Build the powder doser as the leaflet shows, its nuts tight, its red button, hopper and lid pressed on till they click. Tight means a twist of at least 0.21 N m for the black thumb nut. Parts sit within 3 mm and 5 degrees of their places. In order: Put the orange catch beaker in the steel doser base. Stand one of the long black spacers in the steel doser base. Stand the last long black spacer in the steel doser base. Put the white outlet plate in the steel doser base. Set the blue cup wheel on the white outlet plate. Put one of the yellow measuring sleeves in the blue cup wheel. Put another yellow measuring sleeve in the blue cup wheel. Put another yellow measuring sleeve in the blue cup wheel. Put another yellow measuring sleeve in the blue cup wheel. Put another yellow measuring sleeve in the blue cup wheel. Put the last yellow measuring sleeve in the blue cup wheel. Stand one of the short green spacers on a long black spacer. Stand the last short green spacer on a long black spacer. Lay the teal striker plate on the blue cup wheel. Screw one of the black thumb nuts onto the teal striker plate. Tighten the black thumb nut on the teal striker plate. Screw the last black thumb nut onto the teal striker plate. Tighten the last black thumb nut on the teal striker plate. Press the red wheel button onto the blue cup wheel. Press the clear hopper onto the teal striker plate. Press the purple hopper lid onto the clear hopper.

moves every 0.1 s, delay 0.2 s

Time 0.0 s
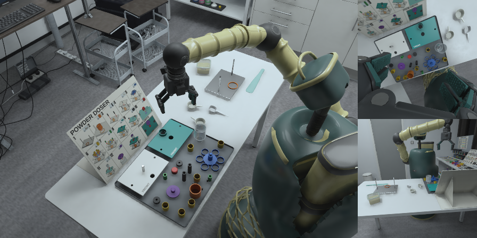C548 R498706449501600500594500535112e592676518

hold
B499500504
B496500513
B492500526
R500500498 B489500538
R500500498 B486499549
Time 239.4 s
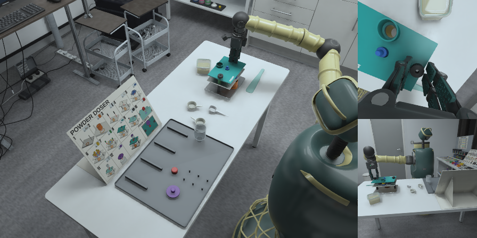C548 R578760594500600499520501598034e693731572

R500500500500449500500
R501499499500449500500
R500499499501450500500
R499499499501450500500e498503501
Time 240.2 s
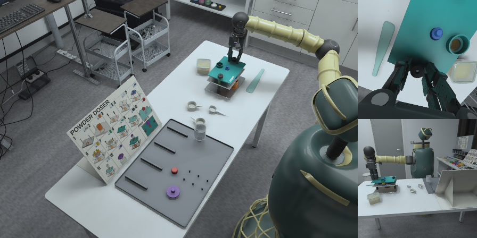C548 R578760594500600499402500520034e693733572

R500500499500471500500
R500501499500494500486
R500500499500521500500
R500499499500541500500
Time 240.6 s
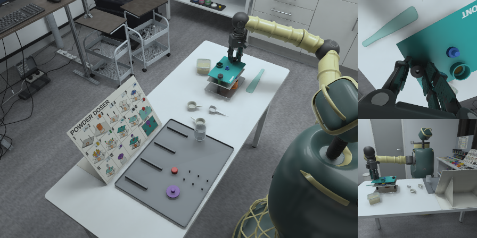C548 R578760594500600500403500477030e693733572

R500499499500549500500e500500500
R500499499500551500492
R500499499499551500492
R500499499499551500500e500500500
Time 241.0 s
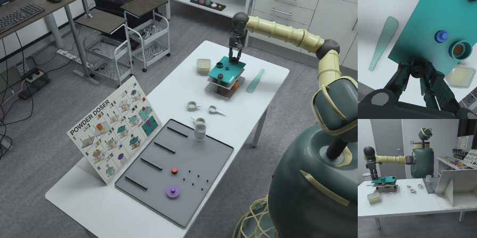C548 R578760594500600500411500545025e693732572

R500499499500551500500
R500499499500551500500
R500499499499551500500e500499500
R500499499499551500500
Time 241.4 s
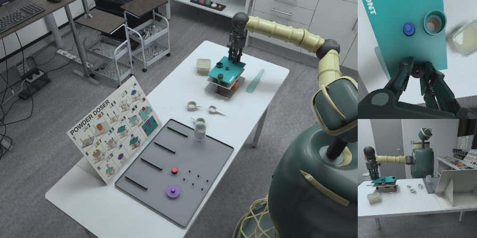C548 R578760594500600500469500595025e693732572

R500499499499551500500e500500500
R500498500499551500500
R500498500499551500500
R500498500499551500500e501501500
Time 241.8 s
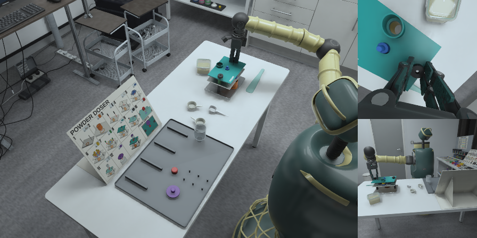C548 R578760594501600500545500589025e693731572

R500498500499551501500
R500498499499551501500
R500498499500551501500
R500498499500551501500e500500500
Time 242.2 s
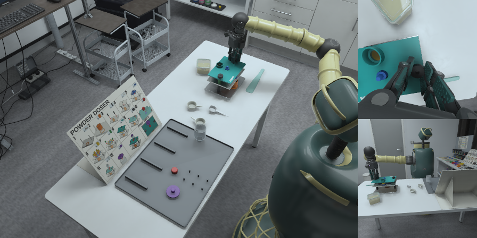C548 R578761594501600500595499531025e693731572

R500498500500550501500
R500498499500550501500
R500498499500551501500e500500500
R500498499500551501500
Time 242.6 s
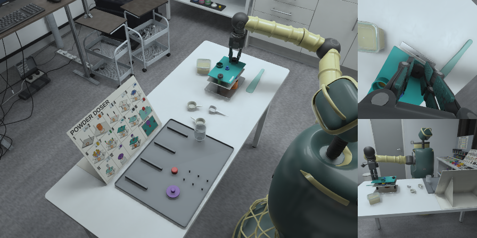C548 R578761594501600500589499455025e693730572

R500498499500551501500
R500498499500548501500
R500498499500529501500
R500498499500509500500
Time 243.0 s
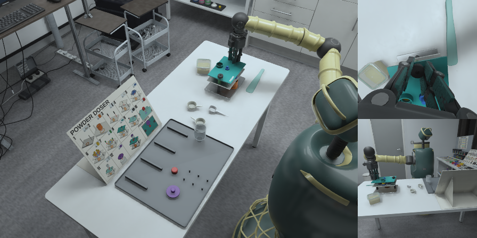C548 R578761594501600500533499406025e693729571

hold
hold
R500498499500500500500
R500498499500497500510e499504501
R500498499500478500509
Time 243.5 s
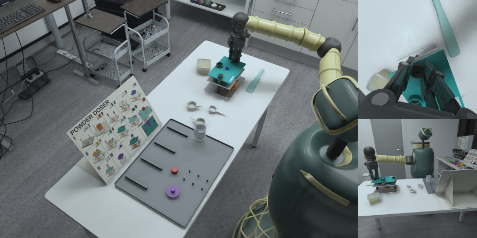C548 R578761594501600500525499403025e693729571

R500498499500459500500
R499499499500451500500
R499500500500449500500e501502500
R500500500500449500500
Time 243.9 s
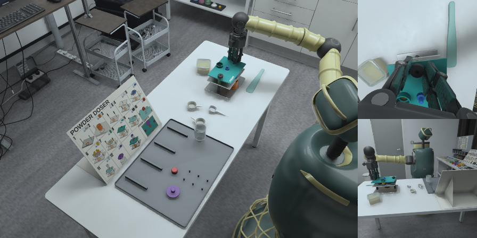C548 R578760594501600499570499429034e693730572

R500499499501450500500
R500499499501449500500e499504501
R500499499500449500500
R500501500500449500500
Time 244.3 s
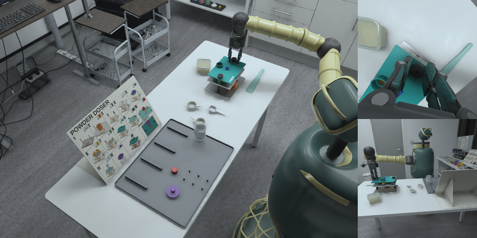C548 R578760594500600500600500499034e693731572

R500500500500449500500
R500499499500450500500
R499498499501450500500e498504501
R500499499501449500500
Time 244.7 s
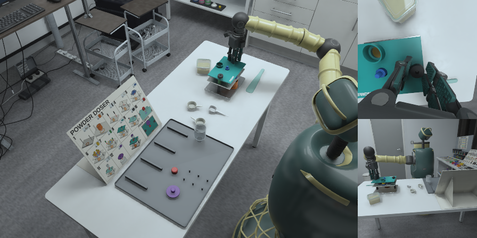C548 R578760594500600499571500570034e693731572

R500500499500449500500
R500499499500449500500
R500499499501449500500
R500500500501449500500e498504501
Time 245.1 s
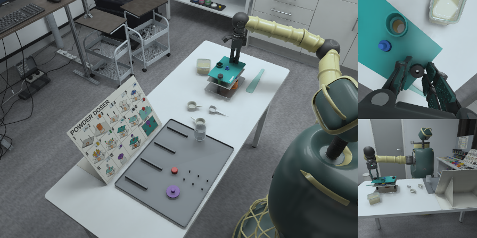C548 R578760594500600499501501600034e693732572

R500500500500450500500
R500500499500450500500
R500498499500449500500
R500499499501449500500
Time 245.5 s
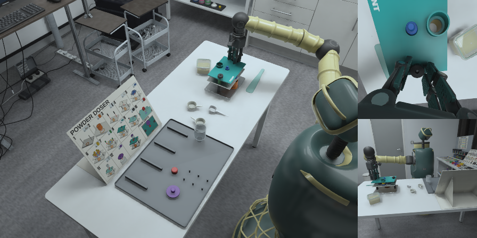C548 R578760594500600499430500571034e693732572

R499500500501449500500e498504501
R500499499500449500500
R500500499500453500500
R500499499500471500500
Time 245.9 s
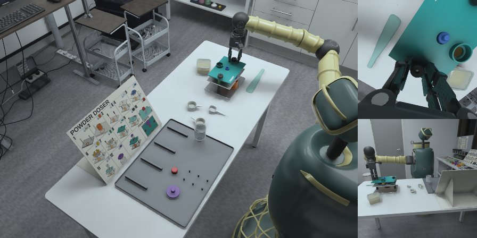C548 R578760594500600499400500501034e692733572

R500500499500494500486
R499500500500521500500
R500499500500541500500
R500499499500549500500e500500500
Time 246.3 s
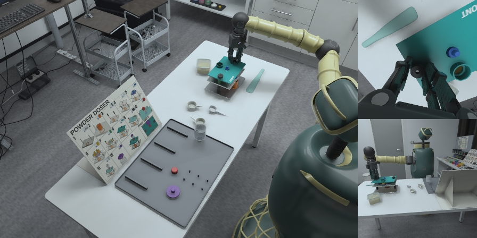C548 R578761594500600499401500489025e693733572

R500499499500551500500
R500499499500552500493
R500499499500551500500e500500500
R500499499500551500500
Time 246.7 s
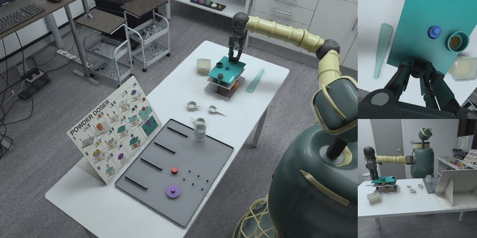C548 R578761594500600500421500562025e693732572

R500499499500551500500
R500499499499551500500e500500500
R500499499499551500500
R500499499499551500500
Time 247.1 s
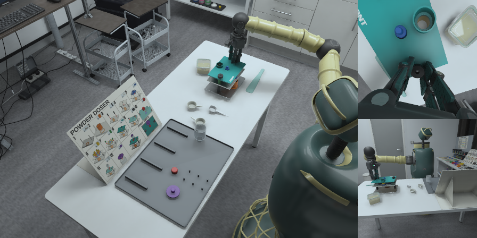C548 R578761594500600500488500599024e693732572

R500498499499551500500e500500500
R500498499499551500500
R500498499499550500500
R500498500499550500500
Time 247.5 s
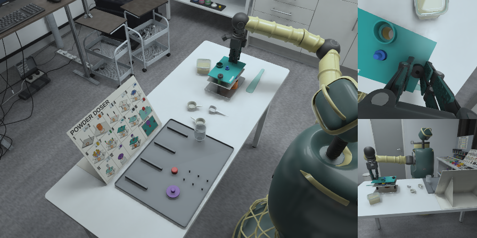C548 R578761594501600500562500578024e693732572

R500498500499551501500e501501500
R500498499500551501500
R500498499500551501500
R500498499500551501500
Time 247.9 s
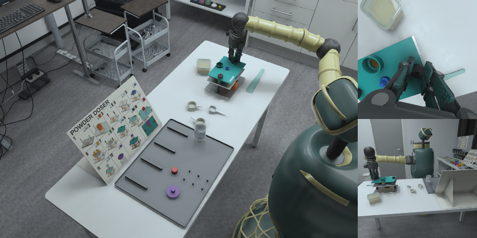C548 R578761594501600500599499512024e693731572

R500498499500551501500e500501500
R500498499500551501500
R500498499500551501500
R500498499500551501500
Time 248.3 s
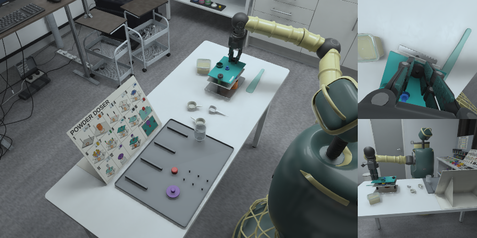C548 R578761594501600500579499438024e693730572

R500498499500547501500e501501500
R500498499500529500500
hold
hold
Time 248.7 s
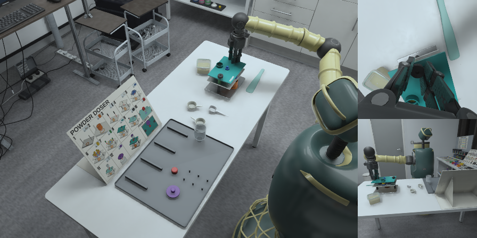C548 R578761594501600500526500403024e693730572

R500498499500500500500
R500498499500497500510
R500498499500478500500
R500498499500459500500
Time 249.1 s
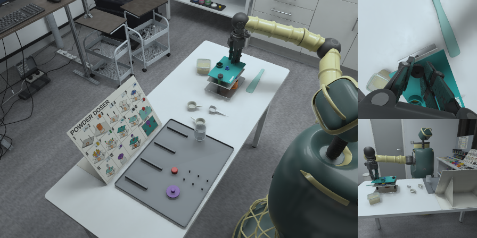C548 R578761594501600500527500404026e693730572

R500499500500451500500e499504501
R500500500500449500500
R500501500500449500500
R499499499500449500500
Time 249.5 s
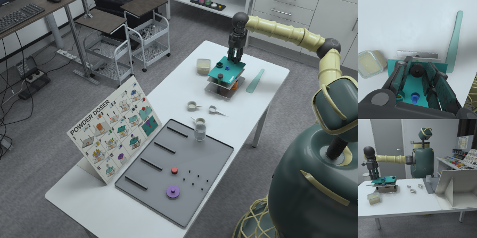C548 R578761594500600499583499444035e693731572

R499499499501450500500
R500500499501450500500e501503500
R500499499500449500500
R500499499500449500500
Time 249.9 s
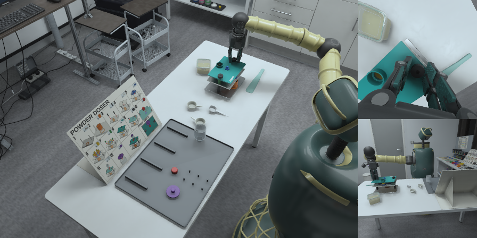C548 R578760594500600500598500519035e693731572

R500499499500449500500e498503501
R500500499500449500500
R499500500501449500500
R500499500501449500500
